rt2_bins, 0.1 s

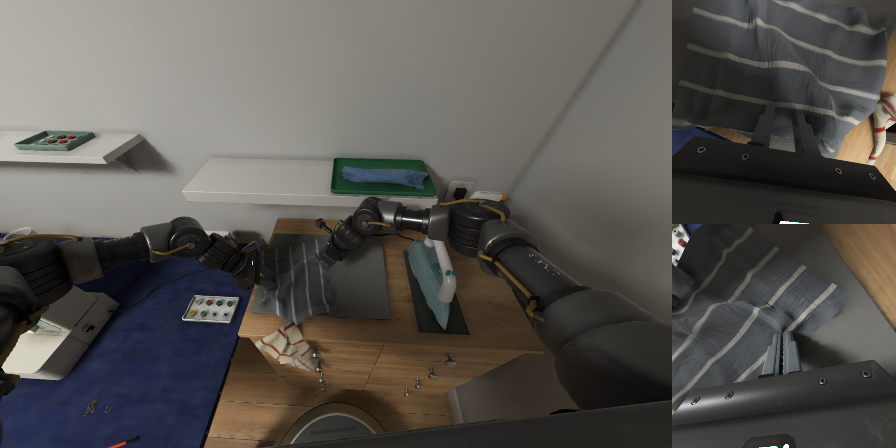R 596 4 888, 24 44 -86, 88 -48 0, 2. L 526 166 889, 7 -50 -86, -99 -13 0, 26. Base. Head -5 45. Camera 130 -7 1524, 70 -6 -71, -9 -100 0

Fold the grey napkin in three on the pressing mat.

0 128 128 128 127 128 128 252 128 128 128 128 128 128 194 128 128 128 128 128
